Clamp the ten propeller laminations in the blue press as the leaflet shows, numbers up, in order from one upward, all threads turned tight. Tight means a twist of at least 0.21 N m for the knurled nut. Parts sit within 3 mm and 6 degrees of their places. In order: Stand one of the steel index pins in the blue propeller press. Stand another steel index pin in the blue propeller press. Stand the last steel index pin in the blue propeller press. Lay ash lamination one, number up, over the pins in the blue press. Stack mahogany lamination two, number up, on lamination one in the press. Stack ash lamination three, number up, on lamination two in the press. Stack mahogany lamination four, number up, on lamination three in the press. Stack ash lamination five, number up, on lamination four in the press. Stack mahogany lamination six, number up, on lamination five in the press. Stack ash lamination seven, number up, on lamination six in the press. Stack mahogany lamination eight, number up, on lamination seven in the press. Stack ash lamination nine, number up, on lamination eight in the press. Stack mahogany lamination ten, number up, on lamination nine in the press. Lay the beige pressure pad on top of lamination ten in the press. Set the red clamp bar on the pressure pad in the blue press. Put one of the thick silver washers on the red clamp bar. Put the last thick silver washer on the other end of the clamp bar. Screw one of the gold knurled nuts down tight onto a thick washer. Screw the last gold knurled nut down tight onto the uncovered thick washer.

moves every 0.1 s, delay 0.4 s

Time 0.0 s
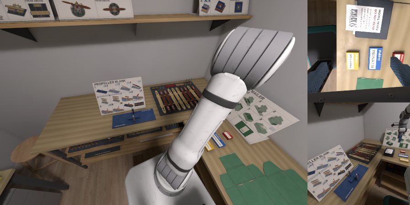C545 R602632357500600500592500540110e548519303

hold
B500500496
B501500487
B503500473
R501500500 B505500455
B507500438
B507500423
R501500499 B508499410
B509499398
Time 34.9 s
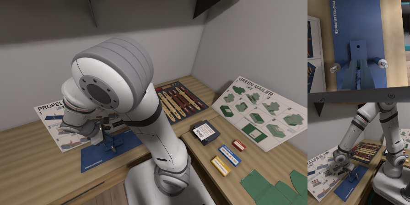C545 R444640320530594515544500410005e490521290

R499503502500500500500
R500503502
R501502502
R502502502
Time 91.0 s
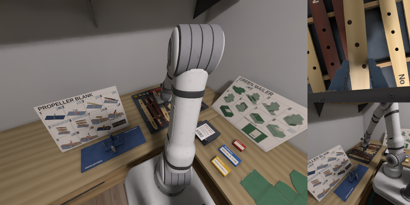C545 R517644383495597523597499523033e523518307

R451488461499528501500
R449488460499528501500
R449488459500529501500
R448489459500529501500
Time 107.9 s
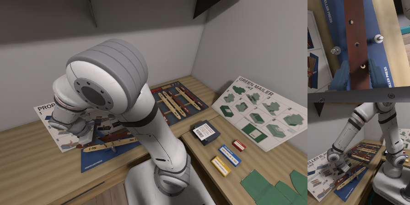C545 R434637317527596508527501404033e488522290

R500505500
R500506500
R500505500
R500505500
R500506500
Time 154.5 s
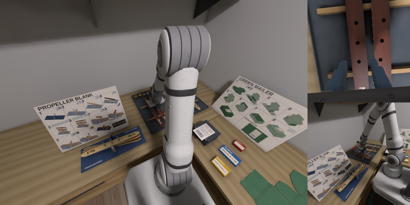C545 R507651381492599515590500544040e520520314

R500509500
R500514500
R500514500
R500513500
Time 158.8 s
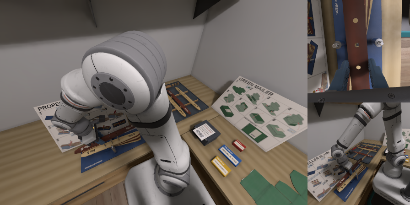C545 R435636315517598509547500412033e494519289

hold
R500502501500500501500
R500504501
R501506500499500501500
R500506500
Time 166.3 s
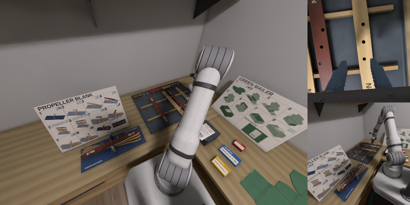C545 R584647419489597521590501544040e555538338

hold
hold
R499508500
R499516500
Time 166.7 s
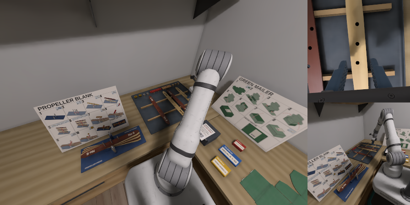C545 R585651420489597521589500545040e556540340

R500520500
R500516500
R500510500
R500505500
hold
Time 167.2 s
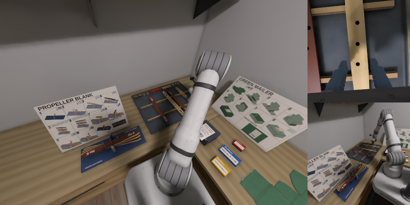C545 R585656420489597521589500545040e557542341

hold
R500500500500500500460
hold
hold
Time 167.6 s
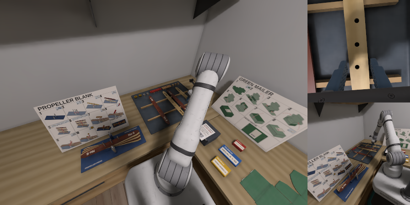C545 R585658420489597521589500545040e557543343

hold
hold
hold
R500490500
R498480499500501500500
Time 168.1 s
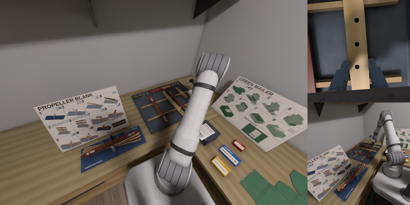C545 R585659420489597521589500545033e557543343

R488470493500503500500
R474468485500506500500
R459472476500510500500
R448480469500513500500
R442488466499515500500
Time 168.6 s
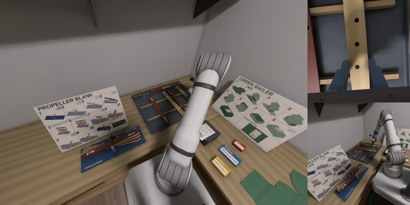C545 R583652419490597521590500543033e555540339

R440492465499515500500
R440494464500515501500
R441494464500515501500
R441493463500515501500
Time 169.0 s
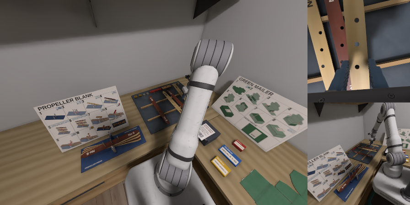C545 R564643408494597523596499527033e542527327

R441493463499516500500
R442492462499516500500
R443491462500516500500
R443491462500515501500
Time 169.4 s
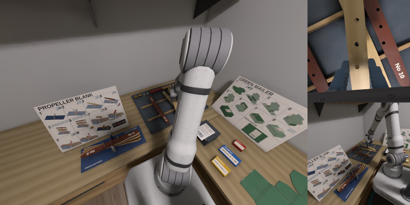C545 R540641394499597524600500507033e530520313

R443491461500515501500
R443492461499516501500
R443492460499516501500
R443493460499516500500
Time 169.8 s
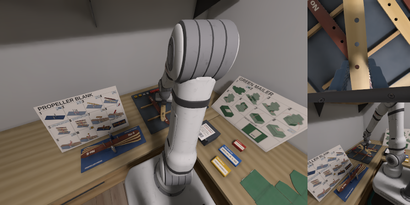C545 R517637378504597524599500485033e523515298

R443494459500516500500
R443494459500517501500
R444494458499517501500
R444493458499517501500
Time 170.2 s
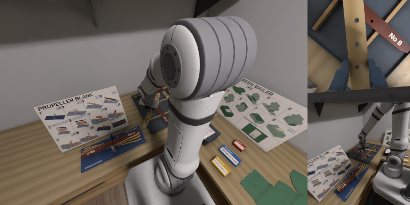C545 R491634360510597523592499461033e520514288

R444492457499517500500
R445491456499518500500
R445491455499518500500
R445493455499518501500
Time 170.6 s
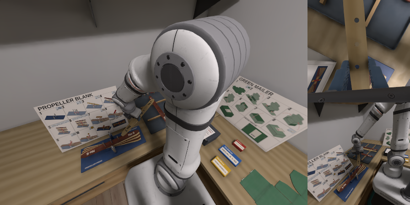C545 R469631344514597520581500441033e517514287

R446496455500517501500
R454505460500516500500
R463515468499513500500
R477522481499508500500
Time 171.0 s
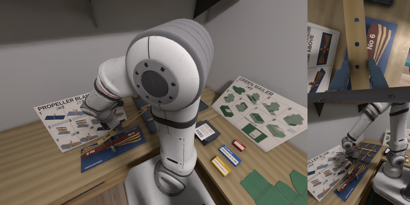C545 R450629328518597517566500425033e507516287

R489522492
R497514498
hold
hold
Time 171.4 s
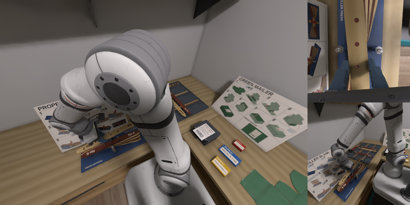C545 R435634315521597513552501414033e494519288

R500500500
hold
R500501500
R500503500
R499505500
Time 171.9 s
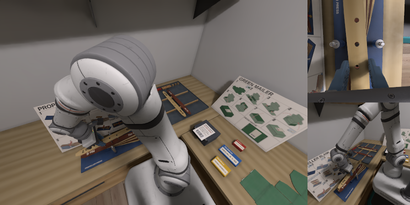C545 R435637315521597513552500414033e491520288

R499506500499500501500
R500505500
R501505500
R500505500
R499506500
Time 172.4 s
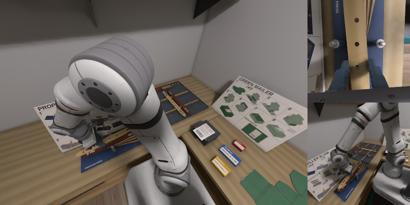C545 R434639315520597513552500414033e490520289

R500505500
R500505500
R500505500
R500506500
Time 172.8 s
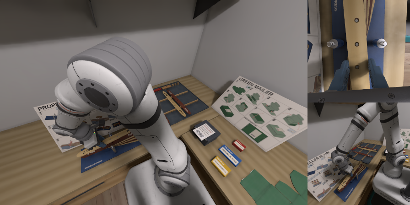C545 R434641314520597512552500414033e489521289

R500506500
R500506500
R500505500
R501505500
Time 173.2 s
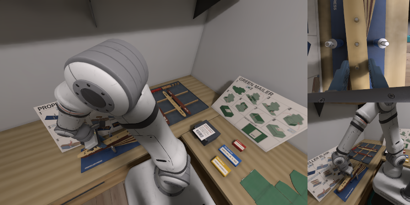C545 R434643314520597512552500414033e487521289

R501505500
R500506500
R500506500
R500506500
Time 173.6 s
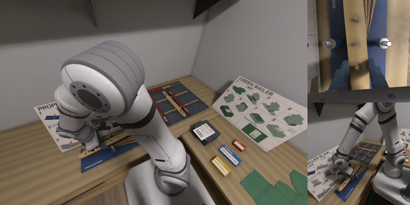C545 R434645314520597512552500414033e486522290

R500505500
R500505500
R500505500
R500505500
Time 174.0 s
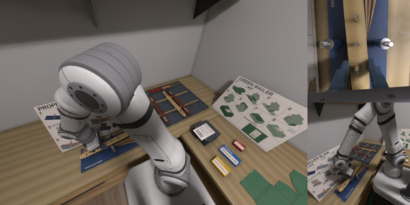C545 R435648314520597512552500414033e484523290

R500504500
hold
R500502500
hold
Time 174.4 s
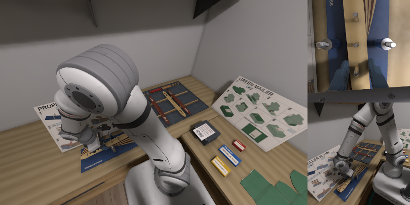C545 R435650314520597512552500414033e483524291

R500500500
R500500500500500500500
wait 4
R500499500
R500499500500500500510
R500499500500500500507
hold
hold
R500498500
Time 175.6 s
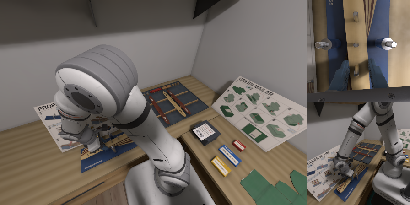C545 R434650314520597512552500414033e483524291

R500491500
R500481500
R501469501
R504462504500498500500
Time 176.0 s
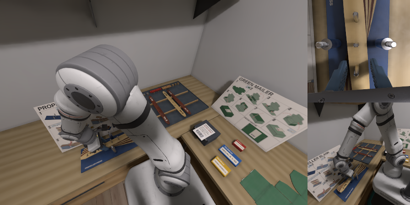C545 R435650314520597512552500414040e483524291

R513466512499493500500
R524477521499488500500
R537491533499482501500
R545500540499477501500
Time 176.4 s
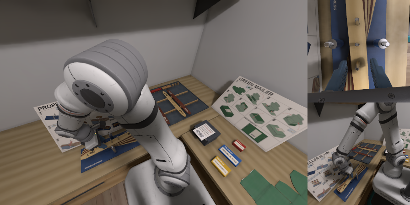C545 R435639315520597513552501415040e491520289

R550505544499474501500
R550506544499474501500
R550505544499474501500
R550504544498474501500
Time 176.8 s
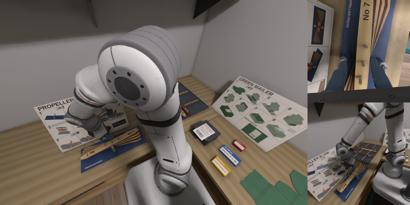C545 R448633327515598515570500429040e504516289

R550505545498474500500
R550506545499474500500
R550507544499474500500
R550507543499474500500
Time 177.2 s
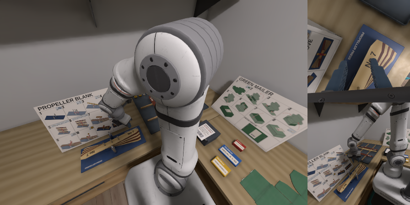C545 R468635344507598517591500459040e515515288

R550507544499474500500
R550507545499474500500
R551507545498474499500
R549508543498474499500
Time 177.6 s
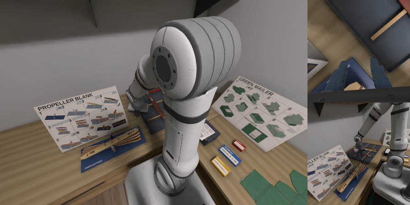C545 R488638361501599516600500493040e518515293

R542515537499478499500
R533521529500483499500
R520525518500490499500
R508523508
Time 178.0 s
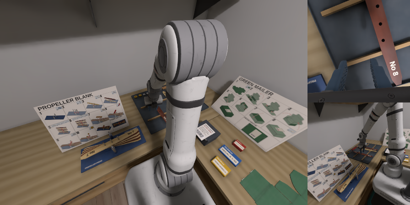C545 R508641378496599512596501529040e521517305

R502514502
hold
R500500500
hold
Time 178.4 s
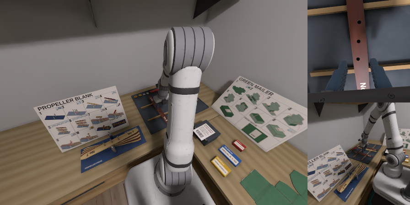C545 R517650386494599511590500544040e523522318

hold
R500504500
R500509500
R500514499
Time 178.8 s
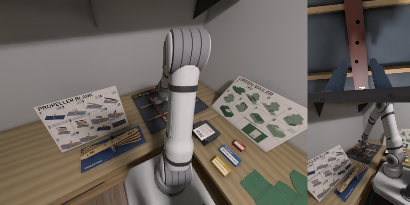C545 R517651387495599511590500544040e523522319

R501515499
R501513500
R500510500
R500507500
